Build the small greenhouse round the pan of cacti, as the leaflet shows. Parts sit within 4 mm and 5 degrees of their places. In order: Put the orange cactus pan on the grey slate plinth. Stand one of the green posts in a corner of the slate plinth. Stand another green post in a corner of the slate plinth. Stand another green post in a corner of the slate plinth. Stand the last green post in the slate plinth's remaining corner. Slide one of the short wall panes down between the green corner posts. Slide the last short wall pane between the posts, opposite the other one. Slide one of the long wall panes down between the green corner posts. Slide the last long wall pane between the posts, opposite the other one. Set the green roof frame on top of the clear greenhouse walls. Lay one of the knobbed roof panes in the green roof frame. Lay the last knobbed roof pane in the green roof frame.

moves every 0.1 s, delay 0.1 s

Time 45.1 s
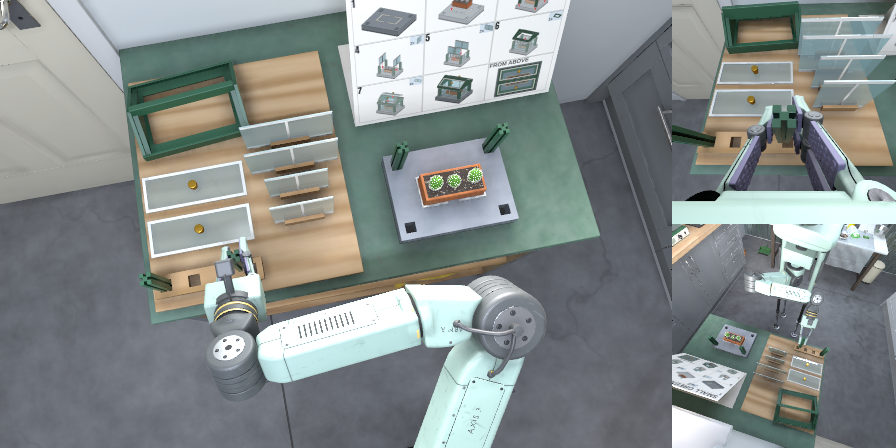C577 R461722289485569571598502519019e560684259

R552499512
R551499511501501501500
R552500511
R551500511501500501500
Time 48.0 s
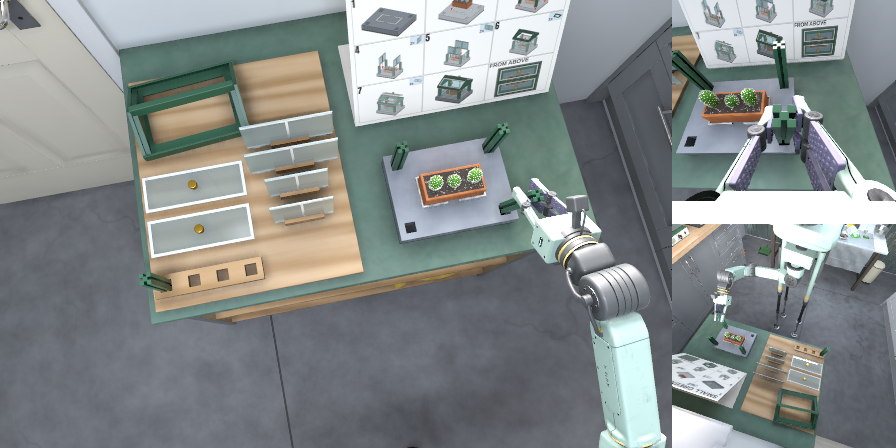C577 R587726315480562576598509518019e614728189

R500504500
R500504500
hold
R500501499
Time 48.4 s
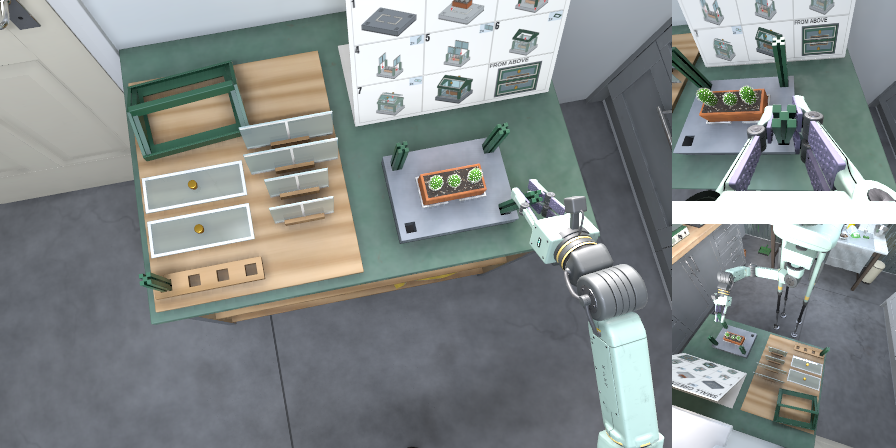C577 R587727315480562576598509519019e614729189

R501500498
R503500498
R503500499499499499500
R500501501497499498500
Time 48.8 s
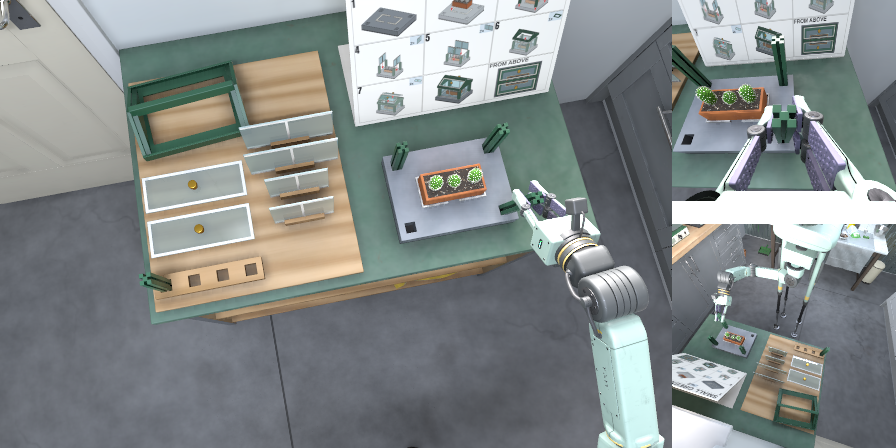C577 R587728315479562576598509519019e614730188

R498502502496499496500
R497502503496500494500
R496502503497500494500
R497502503497500495500
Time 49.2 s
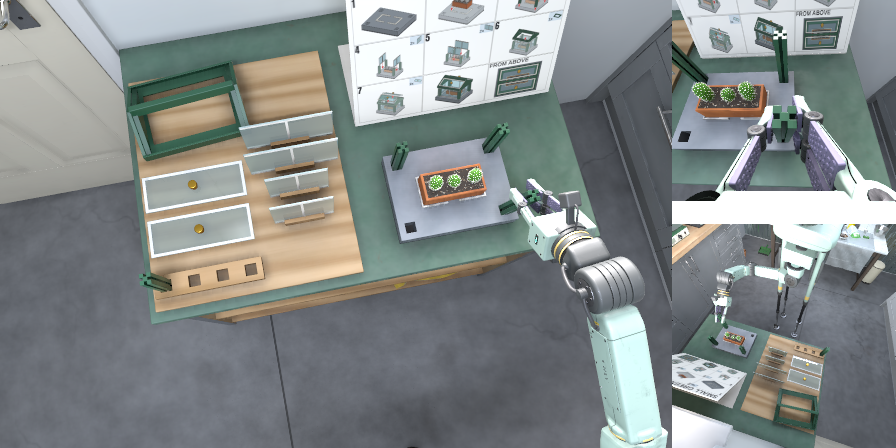C577 R586728316482567572598505519019e614726191

R497503502497500495500
R497504502
R498505502499500498500
R499504501
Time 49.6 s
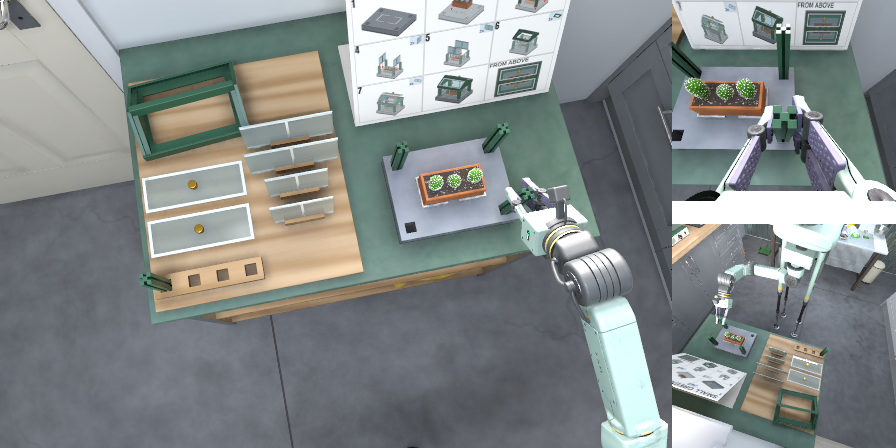C577 R585730317486570570598500519019e614722194

R499504501
R499505500501500500500
R500505500
R500506500
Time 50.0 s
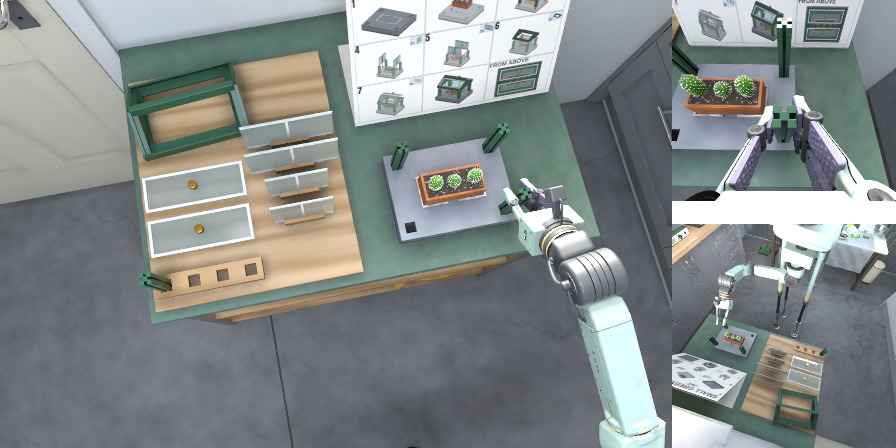C577 R584732317487571570598500519019e614723194

R500506500
R500505500
R500504500
hold
